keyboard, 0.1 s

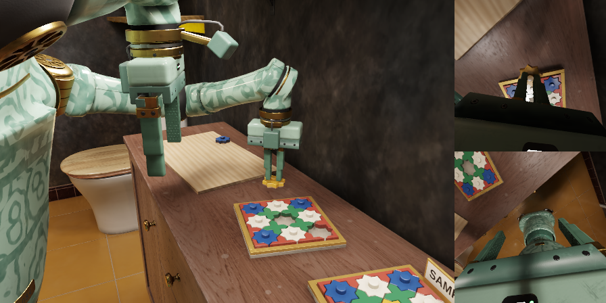R -86 169 457, 0 100 0, -4 0 -100, 110. L 96 345 749, 0 100 1, 95 0 -31, 13. Base. Camera 1169, -1 36 93, 100 3 0

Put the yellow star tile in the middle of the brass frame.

L> d3 f2 s23 q1 x13
